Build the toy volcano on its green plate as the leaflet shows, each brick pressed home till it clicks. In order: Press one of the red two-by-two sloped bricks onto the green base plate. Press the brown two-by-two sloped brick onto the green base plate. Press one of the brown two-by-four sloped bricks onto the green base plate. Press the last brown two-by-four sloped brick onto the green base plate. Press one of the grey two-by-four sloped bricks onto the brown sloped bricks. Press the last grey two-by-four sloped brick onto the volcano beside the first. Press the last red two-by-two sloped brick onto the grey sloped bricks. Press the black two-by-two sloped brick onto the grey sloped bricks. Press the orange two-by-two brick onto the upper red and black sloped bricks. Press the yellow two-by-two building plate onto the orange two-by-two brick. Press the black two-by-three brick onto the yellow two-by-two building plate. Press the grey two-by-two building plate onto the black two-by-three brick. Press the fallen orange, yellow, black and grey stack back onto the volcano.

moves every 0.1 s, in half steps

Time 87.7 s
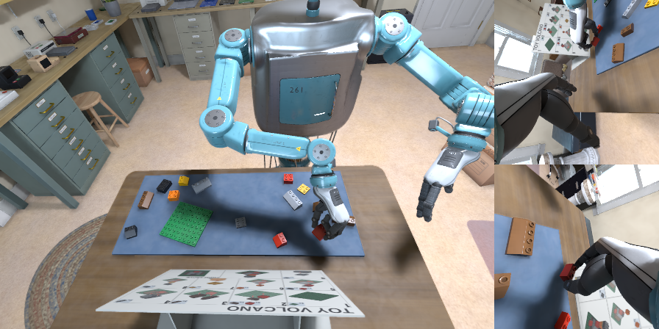C547 R537654325467592479554500416016t515523624i515565625m506544563e471603381 L604632331520594472582500558096t515512623i521394624m504394625e655613409

R383498523502530501500
R379498523502530501500e412496527
R377496522500530500500e415492531
R379496523500532500500e419492537
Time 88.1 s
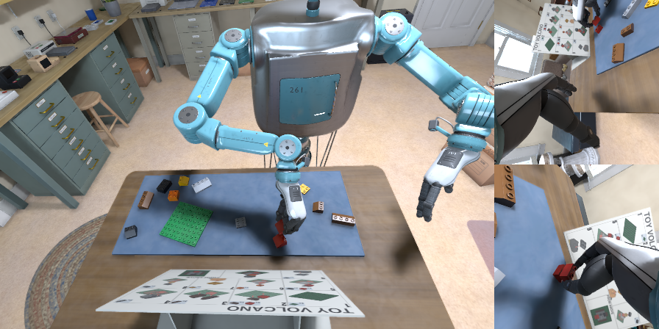C547 R508653331464592487531499405016t515523624i515565625m506544563e452602386 L604632331520594472582500558096t515512623i521394624m504394625e655613409

R379498523502532501500e423492541
R379500523501530503500e426490545
R379502523501530503500e429490548
R379502523502530501500e433488553
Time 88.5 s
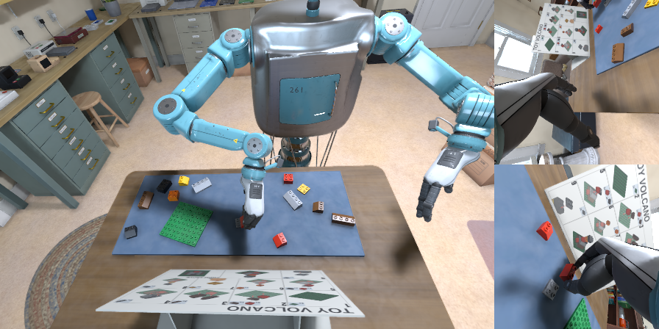C547 R482653336461592496509500400016t515523624i515565625m506544563e436601396 L604632331520594472582500558096t515512623i521394624m504394625e655613409

R377504522500530500500e439486555
R379506523500530500500e442484557
R379508523502532501500e450484556
R379512523502532501500e453482558
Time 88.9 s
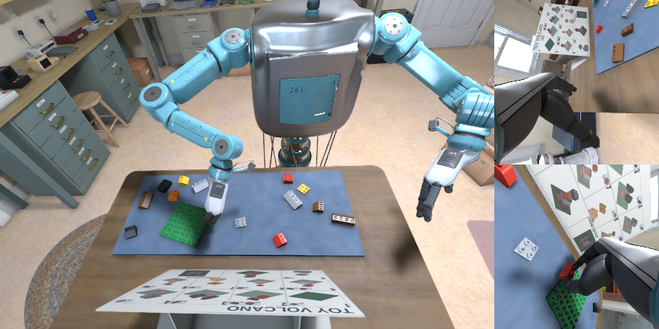C547 R456655342462592506486500401016t515523624i515565625m506544563e423597409 L604632331520594472582500558096t515512623i521394624m504394625e655613409

R380514521499530502500e462484553
R391518520499526502500e469486547
R406518518500524500500
R428516513500518500500
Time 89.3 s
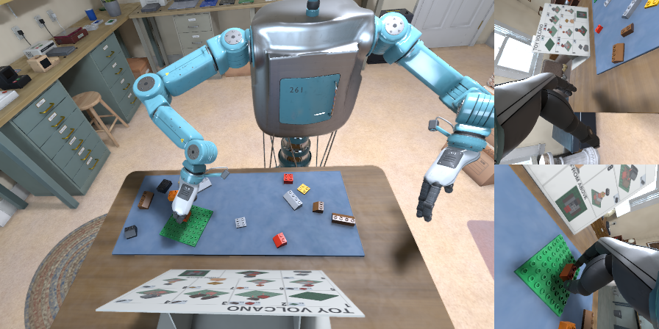C547 R434658346463592513467500405016t515523624i515565625m506544563e416594419 L604632331520594472582500558096t515512623i521394624m504394625e655612409

R452512508500512500500
R476508504
Rt502514497m500501500
hold
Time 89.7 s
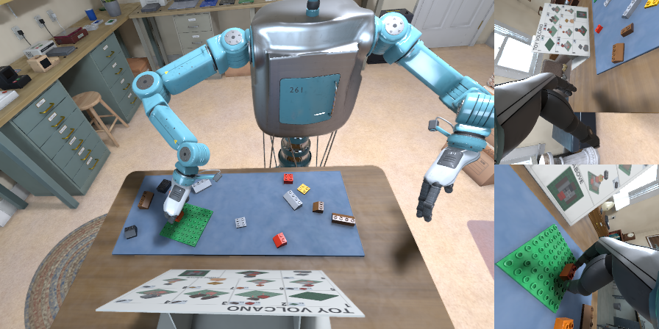C547 R429660347464592514464500407016t515523624i515565625m506545563e415594421 L604632331520594472581500558096t515512623i521394624m504394625e655612409

hold
R499504497
R497508496
R497512496
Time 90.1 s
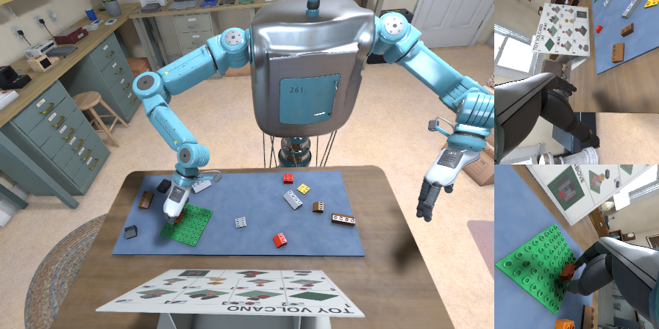C547 R429660346464592514464500407016t516523624i515565625m506545563e415594421 L604632331520594472582500558096t515512623i521394624m504394625e655612409

R499510497
R501506498
R502502496
R504502497
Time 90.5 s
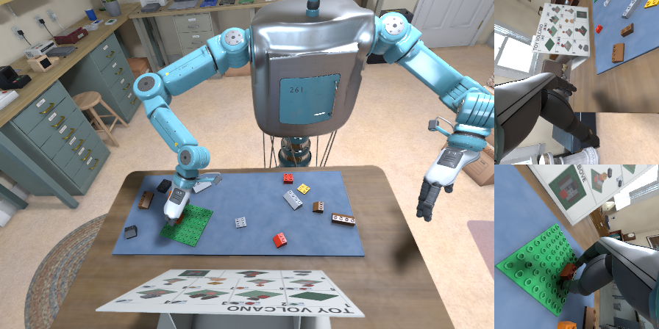C547 R429662346464592514464500407017t516523624i515564625m506545563e416595421 L604632331520594472582500558096t515512623i521394624m504394625e655612409

R504502500
R504502502
R502502505
R499502506
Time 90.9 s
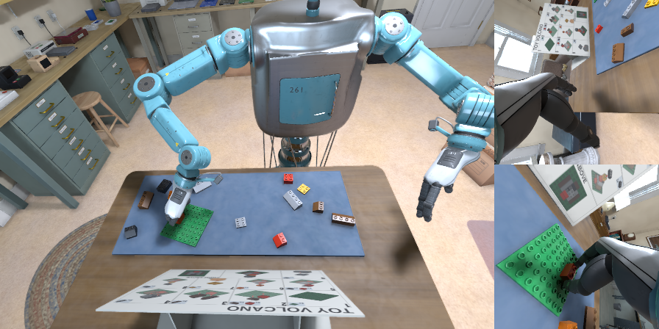C547 R429662346464592514464500407016t515524624i515565625m506545563e416595421 L604632331520594472582500558096t515512623i521394624m504394625e655612409

R496500503
hold
R497500496
R499502497
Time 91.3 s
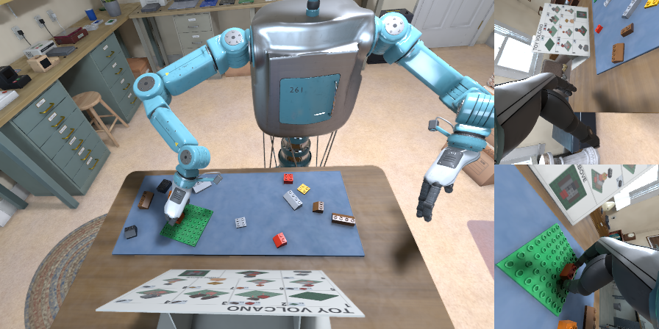C547 R429662346464592514464500407016t516524624i515565625m506545563e416595421 L604632331520594472582500558096t515512623i521394624m504394625e655612409

R501504498
hold
hold
R500504500t503524493i504478492m500500501
R500508500t504537486i506466485
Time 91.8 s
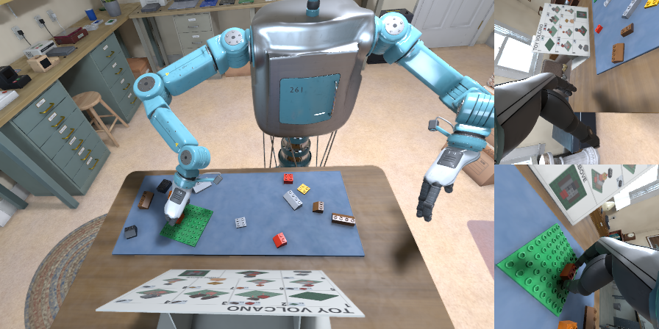C547 R429662346464592514464500407016t515524624i516565625m506545563e416595421 L604632331520594472582500558096t515512623i521394624m504394625e655612409

R500512500t505540483i507463482
R500516500t505540483i506462481
R500518500503498499500m500500499
R500518500505500498500
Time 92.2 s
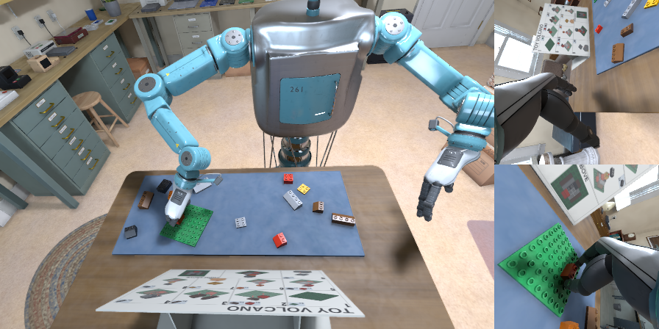C547 R429663346464592514464501407015t515525624i515564625m506545563e416595420 L604632331520594472582500558096t515512623i521394624m504394625e655612409

R501520498505500498500
hold
hold
R499512502500498500500t504531489i506470487
R499506502497498501500t501511498i502489497
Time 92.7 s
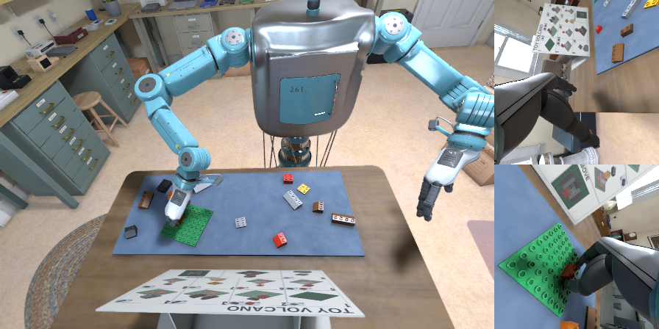C547 R429663346464592515464501407015t514524624i515564625m507545563e416595420 L604632331520594472582500558096t515512623i521394624m504394625e655613409

R499504502t500499500i500501500
R499500502t500499500i500501500
R500498500500500500500t500499500i500501500
Rt500498500i500501500
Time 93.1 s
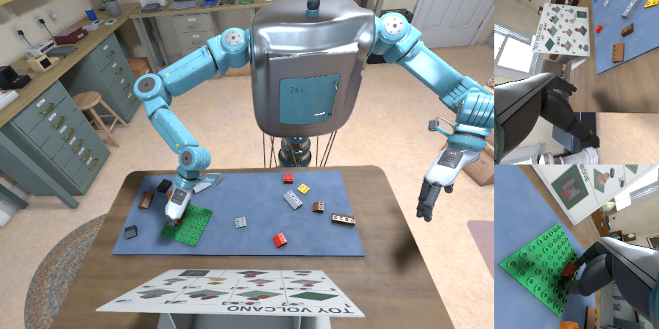C547 R429663346463592514465500406019t514522624i515567626m506545563e416595420 L604632331520594472581500558096t515512623i521394624m504394625e655613409

R509496500500492500500t500495500i500505500m500500502
R521492503500482500500t500491499i500512499m500499506
R534488503498472499500t501491500i501513500m500498507
R547486504498462499500t501495500i501509500m500499507
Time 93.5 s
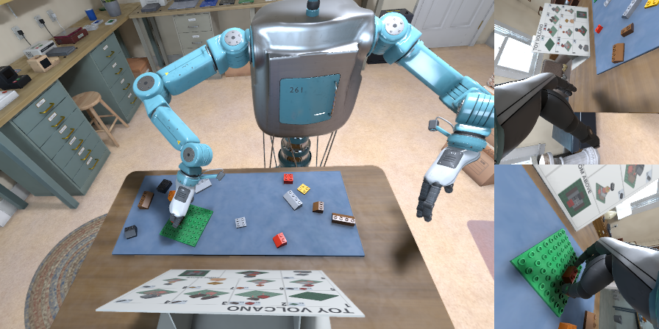C547 R433661346462592509476500403031t515514624i515577625m506544568e415594422 L604632331520594472582500558096t515512623i521394624m504394625e655612409

R563482507501446498500i500503500m500500505
R576480507501434498500m500501504
R583480508501428498500t500501500
R584482508501426498500e493482510
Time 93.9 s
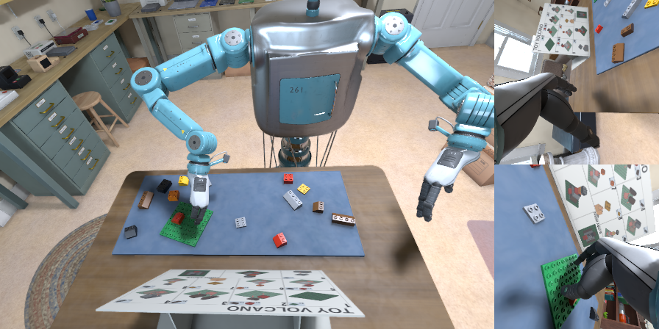C547 R448657347462592492521500402034t515513624i515580625m506544574e413592426 L604632331520594472582500558096t515512623i521394624m504394625e655612409

R587486507501426498500m500500501
R585488507501426498500
R585490507501424498500
R583490506501424498500
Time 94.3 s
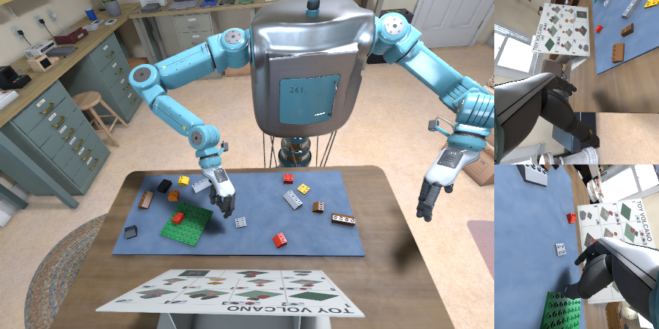C547 R467654348473593474570500429034t515513624i515580625m506544574e413590425 L604632331520594472582500558096t515512623i521394624m504394625e655613409

R583492506501426498500
R583494506501426498500
R584496504503424499500
R582498503503424499500
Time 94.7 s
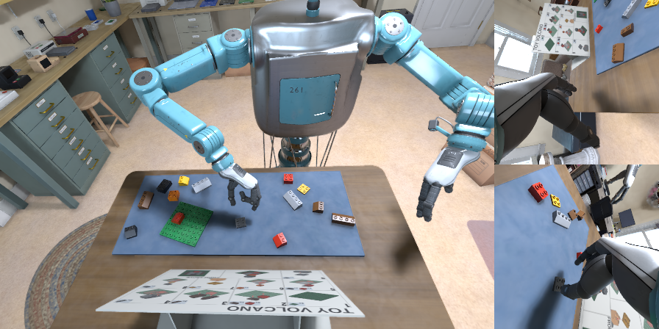C547 R486653349491593464597500476034t515513624i515580625m506544574e416590417 L604632331520594472581500558096t515512623i521394624m504394625e655613409

R582498503503424499500e543506432
R584500504502424501500e550512431
R585500502500424500500e561518427
R585502502501424498500
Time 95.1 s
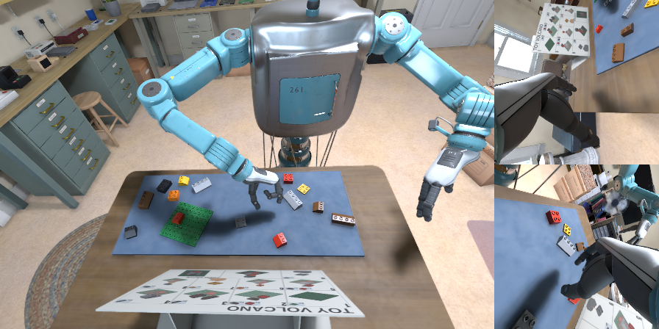C547 R505653349511593466595501531034t515513624i515580625m506544574e427592402 L604632331520594472581500558096t515512623i521394624m504394625e655612409

R585502502501424498500
R587504503500424500500
R586504500499424502500
R584506500501426503500e622502438
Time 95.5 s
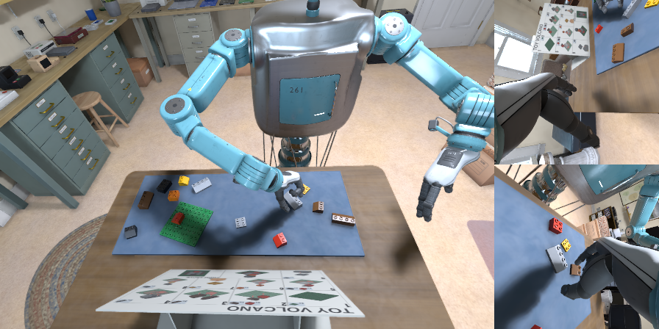C547 R524654350527594478564500577034t515513624i515580625m506544574e447597387 L604632331520594472581500558096t515512623i521394624m504394625e655613409

R578506499500432500500
R569508499500440500500
R553508500499454502500
R535504501499470502500
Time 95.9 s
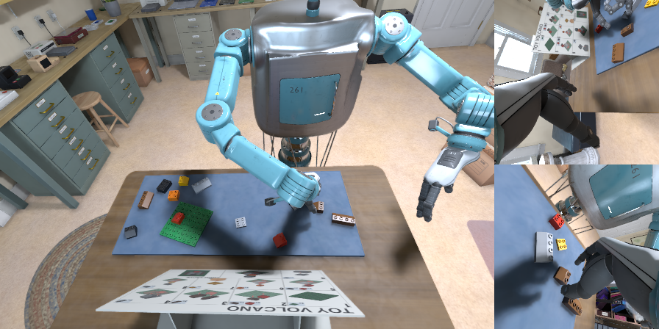C547 R539655351534594492524499597034t515513624i515580625m506544574e472597379 L604632331520594472581500558096t515512623i521394624m504394625e655613409

R518502500499486502500
hold
hold
hold
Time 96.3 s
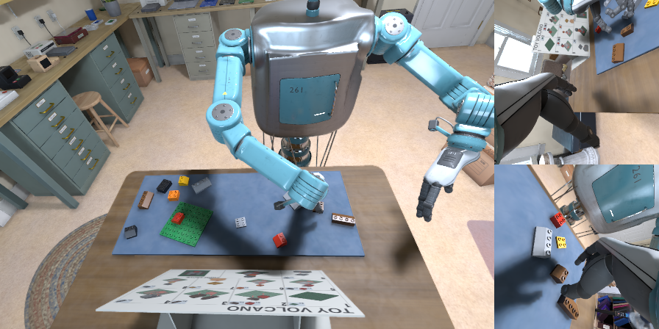C547 R541655351533594494518500598034t515513624i515580625m506544574e477597378 L604632331520594472582500558096t515512623i521394624m504394625e655613409

hold
R500514504500504500500t500503500i500497500
R501528507500508500500t500505500i500495500
R502534505500508500500
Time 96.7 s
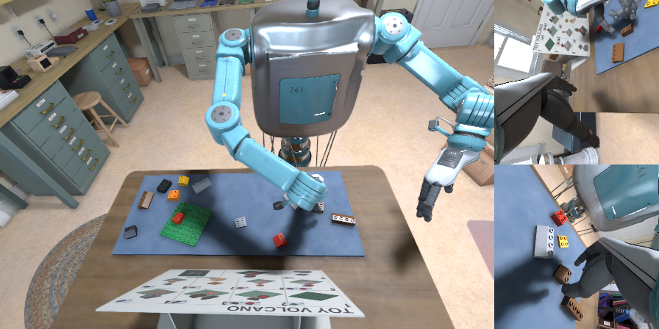C547 R541659352533594493521500598029t515516624i515577625m506544574e476599379 L604632331520594472582500558096t515512623i521394624m504394625e655613409

R501532503t500504500i500495500
R501526503t500504500i500495500
R501518503t500504500
R500510500t500504500i500496500
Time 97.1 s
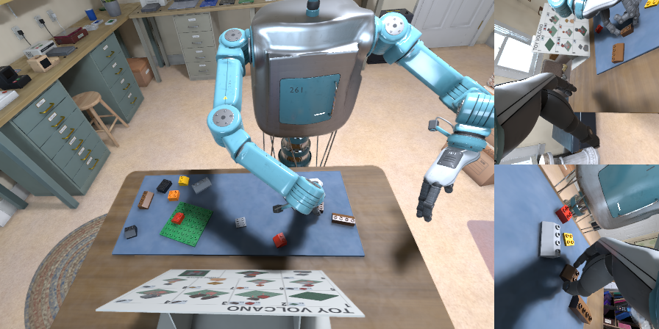C547 R541664352533594493522500597023t515520624i515572625m506544574e476602380 L604632331520594472581500558096t515512623i521394624m504394625e655613409

Rt500504500i500496500
Rt500504500i500496500
Rt500504500i500496500
Rt500501500i500495500
R500498500t500503499i501496499m500500499
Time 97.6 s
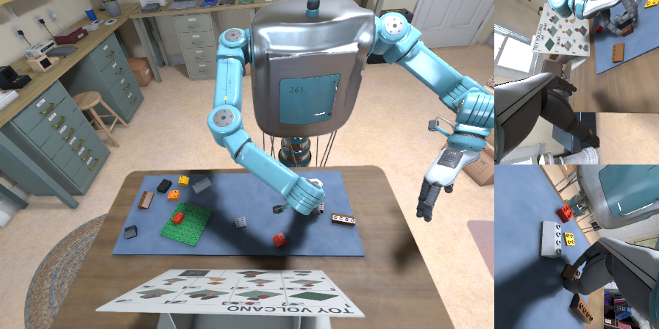C547 R541664352533594493522500597017t516524625i515567626m507544574e477602380 L604632331520594472582500558096t515512623i521394624m504394625e655613409

R500494500t500509498i501492498m500500497
R500488500t501514497i502489497
R500480500m500500497e493484497
R500472500t501513497i501488497m500500497e491480496
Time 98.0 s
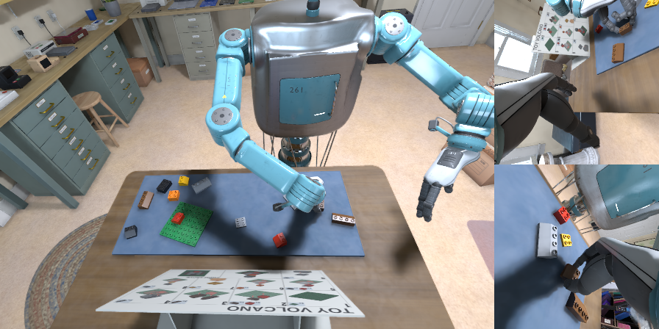C547 R541661352533594492522500597015t516525624i516567625m507544571e476601379 L604632331520594472582500558096t515512623i521394624m504394625e655613409

R498468499500502500500m500500497e488482497
R496468500m500500497e486484498
R492474498i502487497m500500497
R490482498
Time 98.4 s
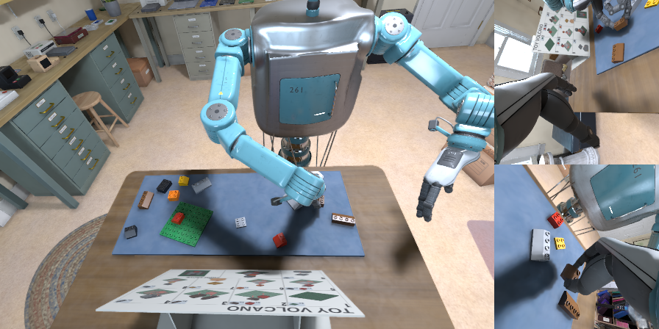C547 R540655352533594492523500597015t516525624i515567625m507544567e473597379 L604632331520594472582500558096t515512623i521394624m504394625e655612409

R494490499m500500497
hold
R500500500m500500497
hold
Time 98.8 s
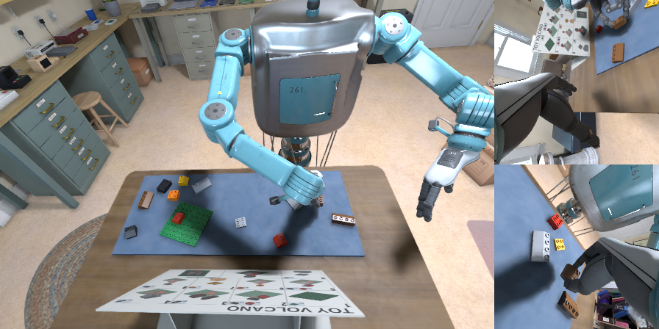C547 R540654352533594492523500597015t516525624i516567625m507544564e472597379 L604632331520594472582500558096t515512623i521394624m504394625e655612409

R498500499
R487500500500512500500
R474500499500526500500
R457500498500542500500
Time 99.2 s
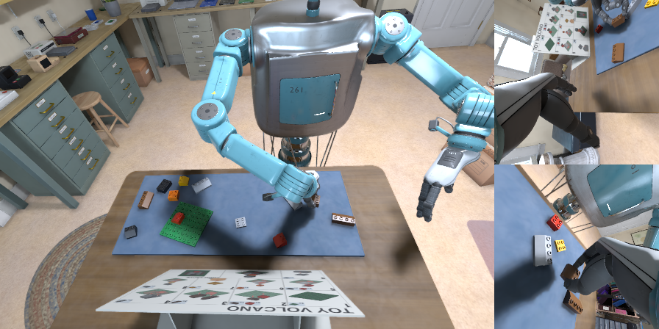C547 R536654351532594488536500593015t516525624i516567625m507544563e467597380 L604632331520594472582500558096t515512623i521394624m504394625e655612409

R444500496500554500500
R435500496501564498500e392494542
R432500495501570498500e393488549
R430498494500572500500e401486555
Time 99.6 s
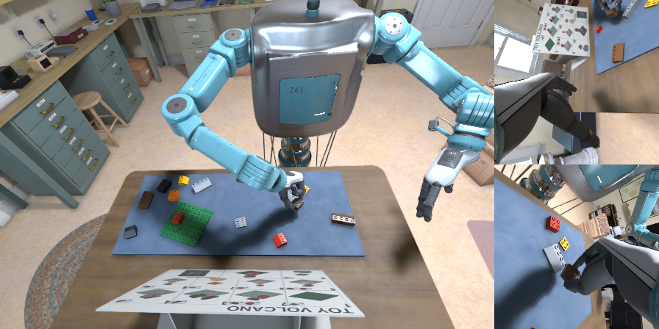C547 R521654350522594474575500566015t516525624i516567625m507544563e445596388 L604632331520594472582500558096t515512623i521394624m504394625e655613409

R430498494500572500500e413484559
R430498494500572500500e424480559
R430500494500572500500e434478557
R431500492500572500500e444476553
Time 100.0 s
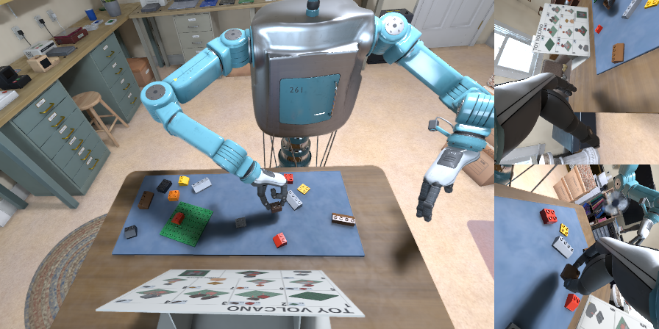C547 R506654348506594466598501518015t516525624i516567625m507544563e429592400 L604632331520594472582500558096t515512623i521394624m504394625e655613409

R433498493501572498500
R433498493501572498500
R432500490500572500500
R432500490500574500500
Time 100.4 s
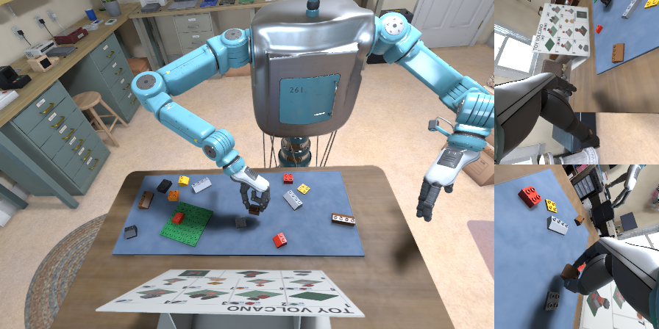C547 R490653346488594468594500466015t516525624i516567625m507544563e420589411 L604632331520594472582500558096t515512623i521394624m504394625e655613409

R430500489500574500500
R428500489500574500500
R429500487500574500500
R431500488500572500500
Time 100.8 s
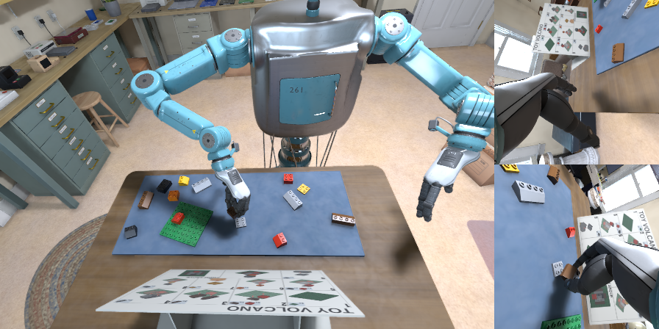C547 R475653344474594479563500422015t516525624i516567625m507544563e417591417 L604632331520594472582500558096t515512623i521394624m504394625e655613409

R431500488500572500500
R429502487500574500500
R429504487500574500500e509504486
R428506489499572502500e510502483
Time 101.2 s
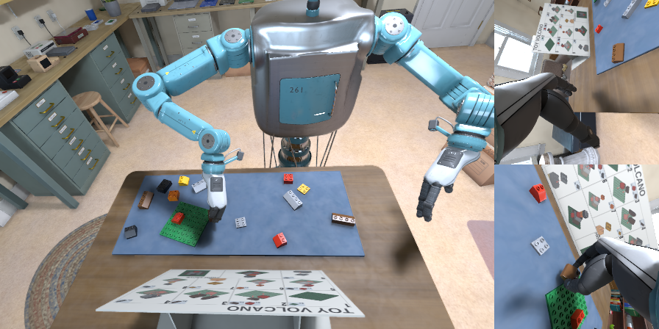C547 R459654342467594495514500401015t516525624i516567625m507544563e417593417 L604632331520594472581500558096t515512623i521394624m504394625e655612409

R431504488499570502500
R439506489500562500500
R449506492500550500500
R462504496502536501500
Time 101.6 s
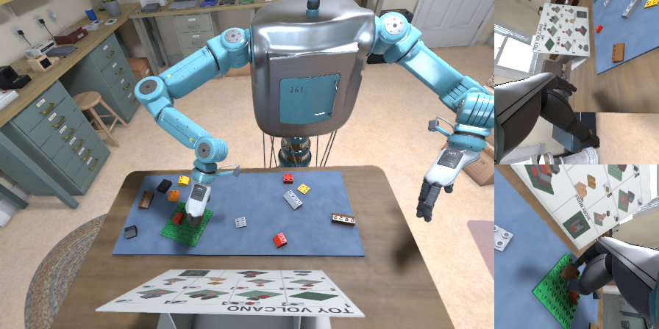C547 R446655341468594510472500404015t516525624i516567625m507544563e420594413 L604632331520594472582500558096t515512623i521394624m504394625e655612409

R476502495500524500500
R488502497499512502500
R496502500499504502500
hold
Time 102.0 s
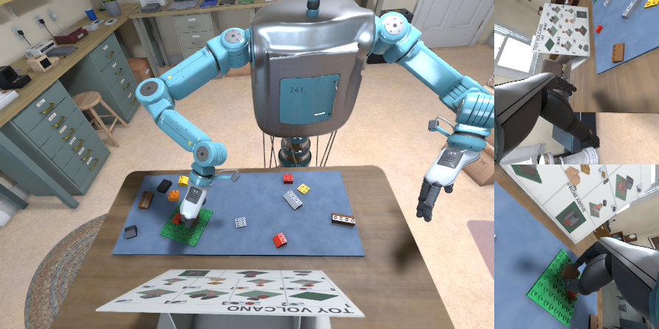C547 R444656341468594512464500407015t516525624i516567625m507544563e420595412 L604632331520594472582500558096t515512623i521394624m504394625e655612409

hold
R503506499
R504514500
R504524500
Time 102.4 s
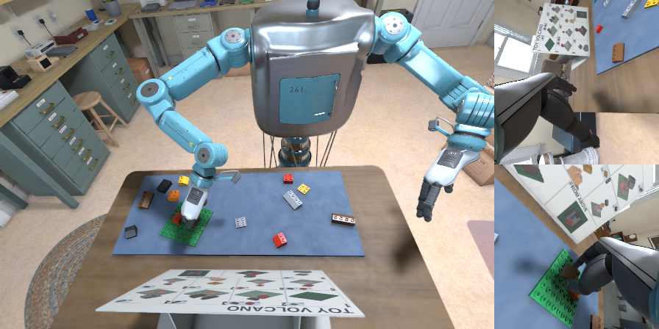C547 R445657341468594512464500407015t516525624i516567625m507544563e421595412 L604632331520594472582500558096t515512623i521394624m504394625e655612409

R502528501
R500522500
R500512500t502513497i501487496m500501499
R499506502
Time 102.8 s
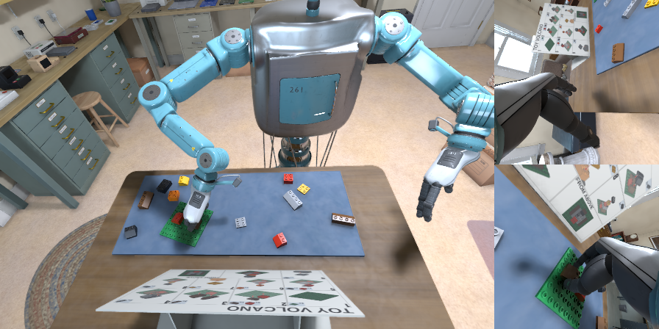C547 R445662341468594512464500407015t516525624i515566625m507545563e422597411 L604632331520594472582500558096t515512623i521394624m504394625e655612409

R498504504
R496502505
R495502502
R495502497
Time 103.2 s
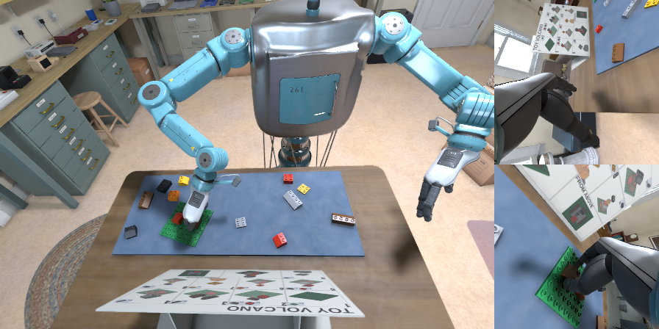C547 R444662341468594512464500407016t516525624i515566625m507545562e421597412 L604632331520594472582500558096t515512623i521394624m504394625e655612409

R498502495
R502502496
R504502497
R502500501
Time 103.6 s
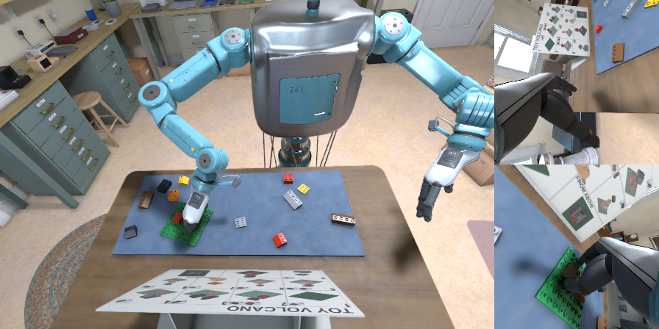C547 R444662341468594512464500407016t515525624i515566625m507545562e421597412 L604632331520594472582500558096t515512623i521394624m504394625e655612409

R501500503
hold
R500502500
hold
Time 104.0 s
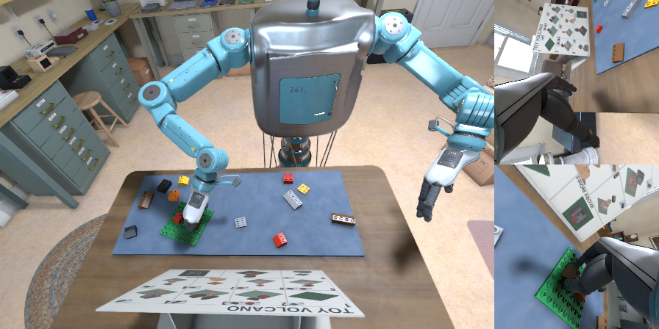C547 R444662341468594512464500407016t516525624i515566625m507545562e421597412 L604632331520594472582500558096t515512623i521394624m504394625e655612409

R500502500
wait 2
R500504500t502523493i504478492m500500502
R500508500t504535486i507466485
R500510500t504539483i507463482m500500501
R500514500t505539483
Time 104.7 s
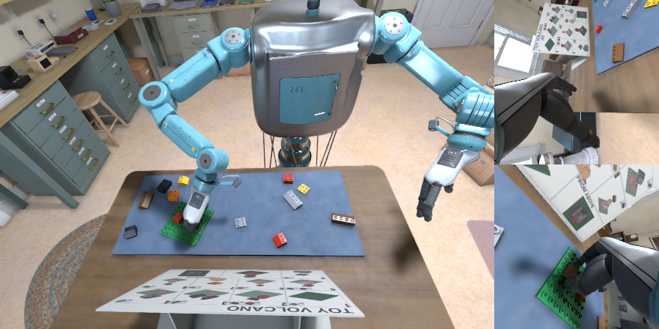C547 R444662341468594512464500407014t515526624i515566625m507545564e422598412 L604632331520594472582500558096t515512623i521394624m504394625e655612409

R498518499503500499500m500500499
R500518500505500498500
hold
hold
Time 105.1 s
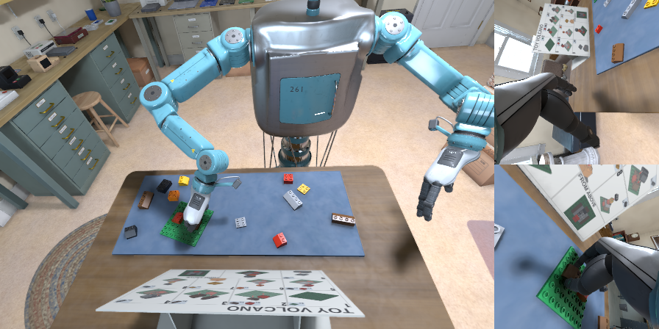C547 R444663341468594513463501407014t515526624i515566625m507545563e422598411 L604632331520594472582500558096t515512623i521394624m504394625e655612409

hold
R499512502500498500500t503530489i505471488
R499506502497498501500t501511497i502490497
R500502500t500499500i499500500
